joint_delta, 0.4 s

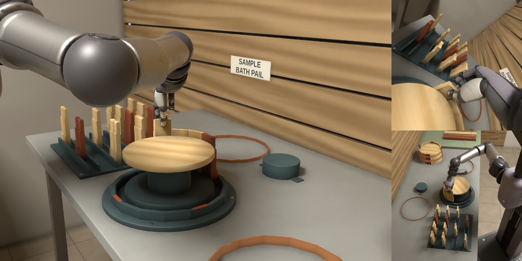R joints 108 113 67 130 -81 -55 -29, 346 -282 131, 3 3 -100, 75 66 5, 4, tips 12 30 104, 20 46 105, 5 46 106, -8 36 47. Torso joints 779. Base. Camera -395 -772 380, 84 46 -29, 48 -88 0

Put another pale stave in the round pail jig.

R494497498506477508526496t501512496i499496498m500495498r500500500 B500500500
